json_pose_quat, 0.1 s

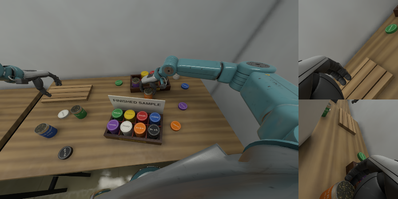R 538 -164 68, 0 0 -100, 70 71 0, 59, tips 15 10 125, 21 83 125, 4 83 125. L 657 316 143, 0 0 -100, -92 38 0, 65, tips 15 -7 125, 22 -87 125, 4 -86 125. Base. Head -20 51. Camera 140 -26 516, 58 -22 -78, -35 -94 0
{"right": {"position": [0.538, -0.164, 0.068], "rotation": [0.002, 0.378, 0.926, 0.000], "gripper": 0.059, "thumb": [0.015, 0.010, 0.125], "index": [0.021, 0.083, 0.125], "middle": [0.004, 0.083, 0.125]}, "left": {"position": [0.657, 0.316, 0.143], "rotation": [0.002, 0.556, -0.831, 0.001], "gripper": 0.065, "thumb": [0.015, -0.007, 0.125], "index": [0.022, -0.087, 0.125], "middle": [0.004, -0.086, 0.125]}, "base": [0.000, 0.000, 0.000], "head": [-0.352, 0.898]}

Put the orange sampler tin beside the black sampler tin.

{"right": {"position": [0.537, -0.165, 0.064], "gripper": 0.057, "thumb": [0.015, 0.012, 0.124], "index": [0.021, 0.081, 0.125], "middle": [0.004, 0.082, 0.125]}}
